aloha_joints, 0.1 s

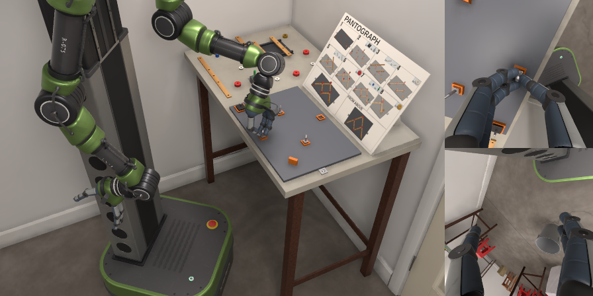R joints -14 -29 63 11 -105 14, -82 -238 718, -52 -11 -85, 85 -6 -52, 126, tips 0 -75 146, 12 74 147, -12 74 147. L joints -9 -12 95 33 -96 62, 355 124 837, 11 3 -99, -57 -82 -9, 0, tips 0 7 146, 12 -9 147, -12 -4 146. Torso joints 779. Base. Camera 608 -1019 1869, -23 69 -69, 96 29 -4
[-0.156, -0.207, 1.649, 0.574, -1.667, 1.075, 0.00, 0.000, 0.007, 0.146, 0.012, -0.009, 0.147, -0.012, -0.004, 0.146, -0.245, -0.498, 1.098, 0.192, -1.840, 0.246, 1.00, 0.000, -0.075, 0.146, 0.012, 0.074, 0.147, -0.012, 0.074, 0.147, 0.779, 0.000, 0.000, 0.000]

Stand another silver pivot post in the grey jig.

[-0.155, -0.207, 1.647, 0.575, -1.665, 1.072, 0.00, 0.000, 0.010, 0.146, 0.012, -0.011, 0.147, -0.012, -0.007, 0.146, -0.246, -0.499, 1.098, 0.194, -1.840, 0.248, 1.00, 0.000, -0.075, 0.146, 0.012, 0.074, 0.147, -0.012, 0.074, 0.147, 0.779, 0.000, 0.000, 0.000]
